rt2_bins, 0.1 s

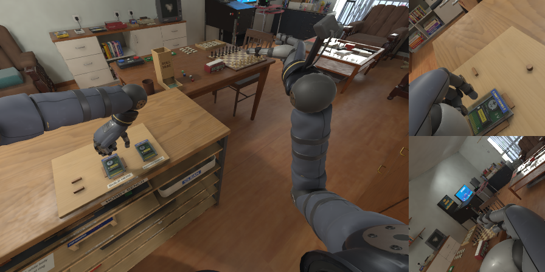R 553 -338 389, 95 32 -1, 32 -94 10, 96, tips 15 -12 123, 21 106 124, 4 106 125, -13 107 122, -28 104 102. L 592 155 88, 7 6 -100, 23 -97 -4, 41, tips 15 -8 124, 15 -85 125, 6 -43 74, -10 -40 66, -21 -39 59. Base. Camera 128 -25 530, 68 -22 -70, -30 -95 0

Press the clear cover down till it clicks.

0 128 128 128 128 128 128 0 128 128 128 128 128 128 128 128 128 128 128 128 128 128 128 132 136 134 139 116 107 147 128 128 128 128 128 128 128 128 128 128 128 128 128 128 128 128 128 128
